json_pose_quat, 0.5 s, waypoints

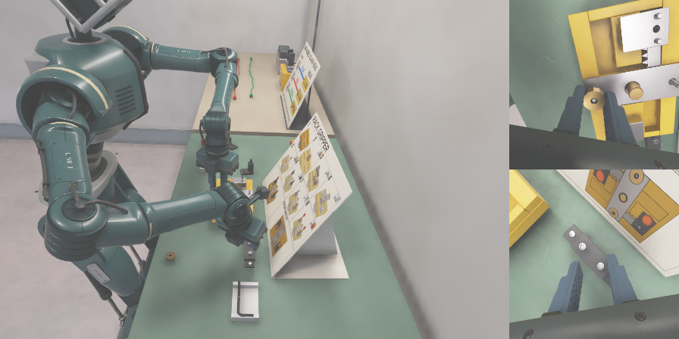R 454 -253 51, 21 37 -90, 86 -51 -1, 30. L 362 -67 85, 1 1 -100, 92 -40 1, 23. Base. Camera 435 -957 705, 3 85 -53, 100 -1 5
{"right": {"position": [0.454, -0.253, 0.051], "rotation": [0.114, -0.849, -0.480, -0.187], "gripper": 0.030}, "left": {"position": [0.362, -0.067, 0.085], "rotation": [0.002, -0.836, -0.548, -0.008], "gripper": 0.023}, "base": [0.000, 0.000, 0.000]}

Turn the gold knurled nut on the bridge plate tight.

{"right": {"position": [0.454, -0.254, 0.051]}, "left": {"position": [0.363, -0.067, 0.085], "rotation": [0.005, -0.997, -0.073, -0.007], "gripper": 0.000}}
